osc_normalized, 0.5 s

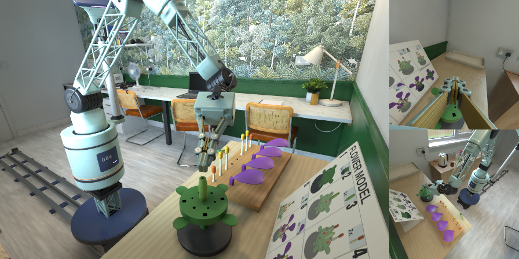R 896 -172 226, 27 -85 -46, -95 -31 0, 0. Camera 1133 -546 493, -53 76 -37, 83 56 -4

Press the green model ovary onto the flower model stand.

[0.002, -0.006, -0.124, 0.000, 0.000, 0.000, 1.00]
